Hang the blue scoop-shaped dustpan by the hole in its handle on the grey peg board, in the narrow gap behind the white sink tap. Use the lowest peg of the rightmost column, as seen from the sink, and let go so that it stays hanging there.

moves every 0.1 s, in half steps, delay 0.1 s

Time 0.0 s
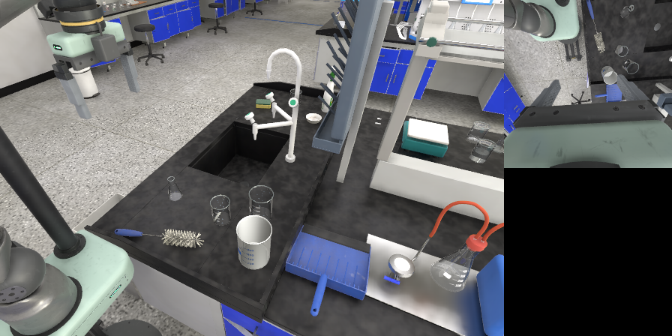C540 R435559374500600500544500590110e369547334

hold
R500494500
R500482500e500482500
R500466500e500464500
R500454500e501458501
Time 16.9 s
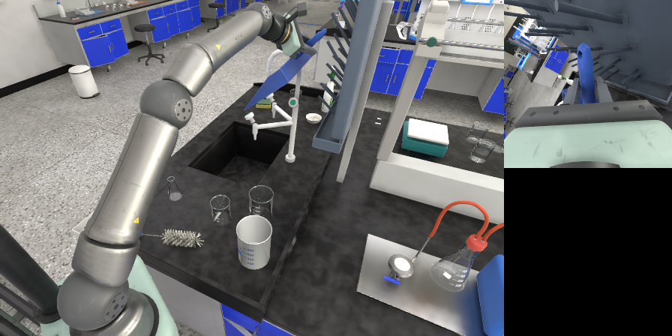C540 R552564478576544548520554418030e461562376

hold
hold
R500500500
R500502500500500503500
R503506500
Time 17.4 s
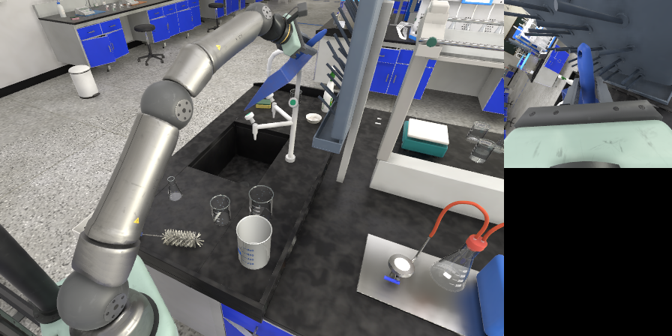C540 R552564478576544548520554418030e461562376

R504508498500500503500
R505508497500500503500
R505508497500500503500
R505508497
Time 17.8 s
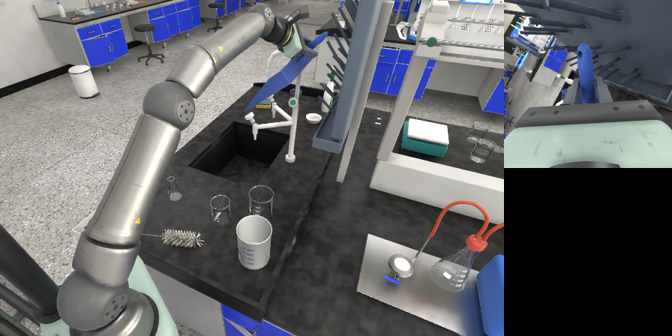C540 R553566478575546548519554418030e462562376

R505508497
R507506495
R507508495
R504508496
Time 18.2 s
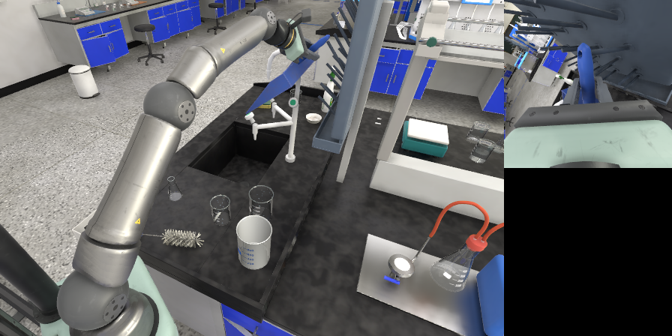C540 R554568477575546547519554418030e462562375

R504506496
R505508497
R505508497
R505506497
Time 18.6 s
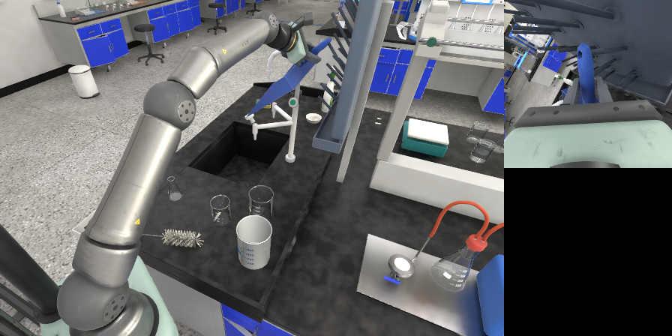C540 R556570476575546547519554418030e462562375

R505506497
R505508497
R505508497
R505508497
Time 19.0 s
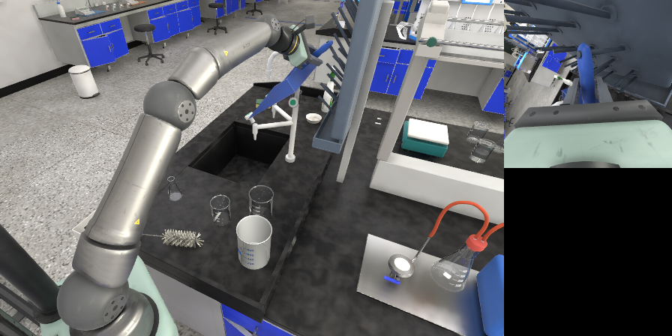C540 R557572476575546547519554418030e463561374

R505506497
R505506497
R505508497
R505508497
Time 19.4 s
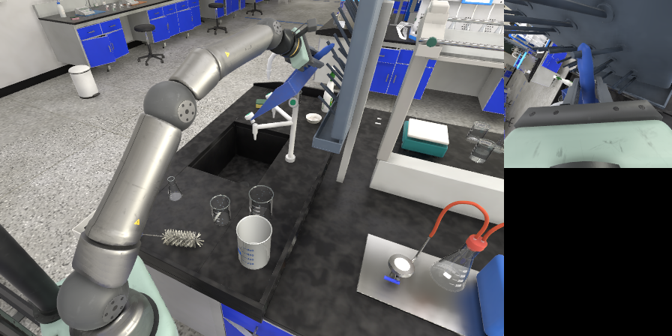C540 R558574475575546547519554418030e463561374

R505508497
R505508497
R505508497e496500502
R505506497
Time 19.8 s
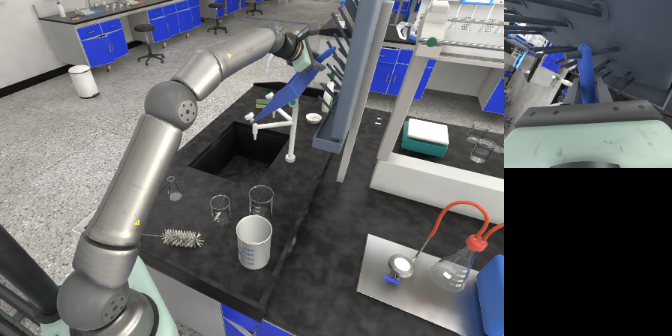C540 R560576474575546547519554418030e463561374

R504506496
R505508497
R505508497
R505508497
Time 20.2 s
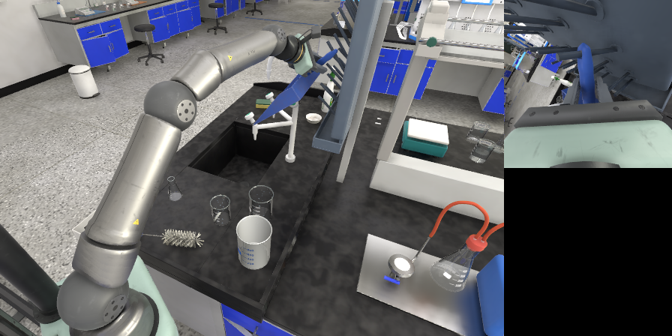C540 R561577474575546547519554418030e463561374

R505508497
R504506496
R503504497
hold
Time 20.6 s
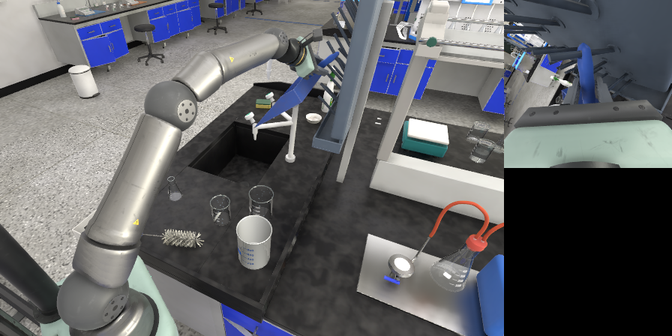C540 R562579473575546547519554418030e463561374

hold
hold
R500500500500500500500
R501502499498500496519
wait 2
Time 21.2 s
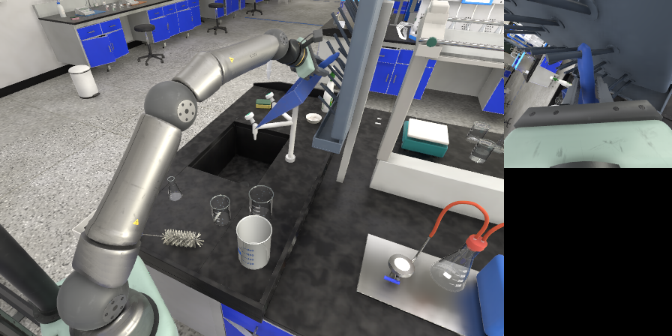C540 R563579473576545547520553418045e463561374

hold
R497498500
R488492495
R477486487
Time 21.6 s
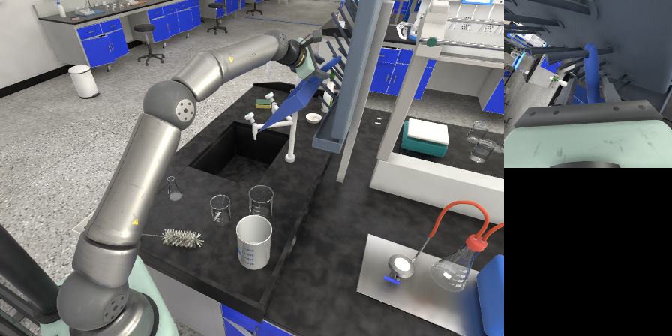C540 R562579473576545547520553418049e463561374

R461478478
R452472473
R442468469
R437468468
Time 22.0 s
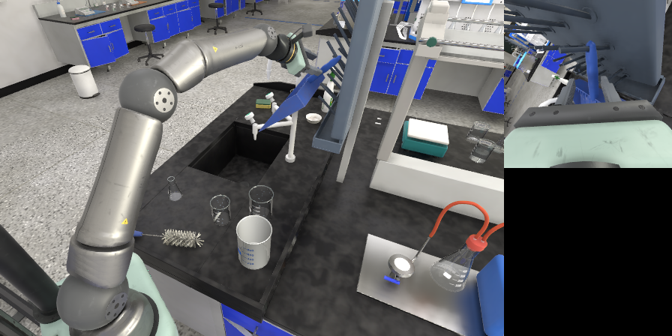C540 R553574468576545547520553418049e456553369

R439470472
R446476479
R455482487
R464486492
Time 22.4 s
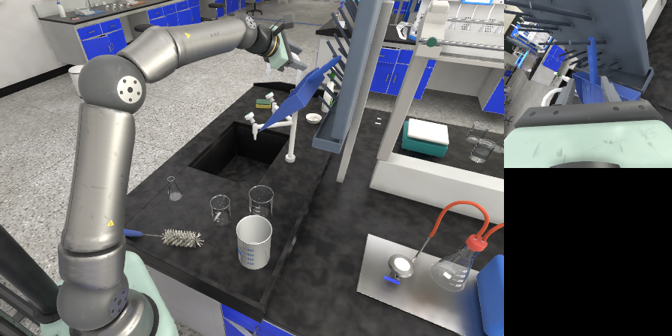C540 R540568462576545547520553418049e446545360

R476490494
R484494497
R493498499
hold
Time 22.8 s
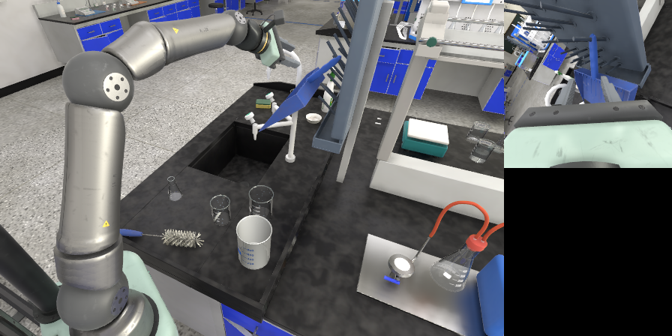C540 R535566461576545547520553418049e442542357

hold
hold
hold
hold
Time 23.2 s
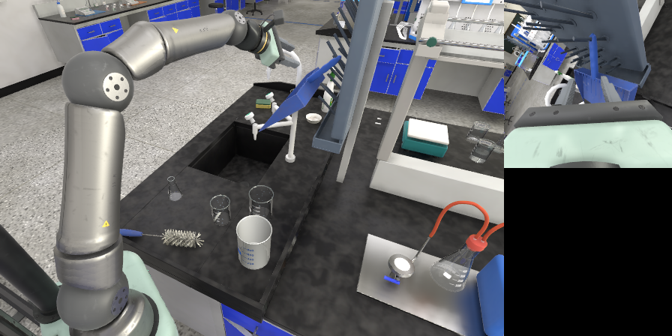C540 R535566461576545547520553418049e442542357

hold
hold
hold
hold
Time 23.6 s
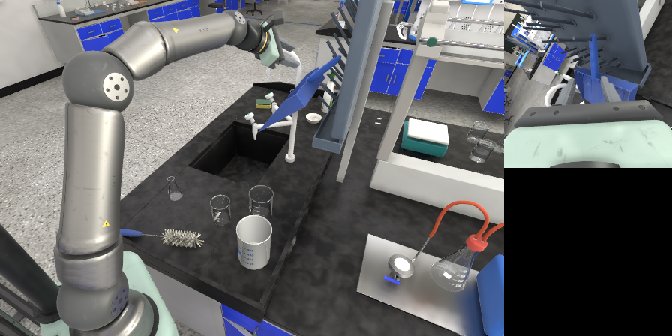C540 R535566461576545547520553418049e442542357

done
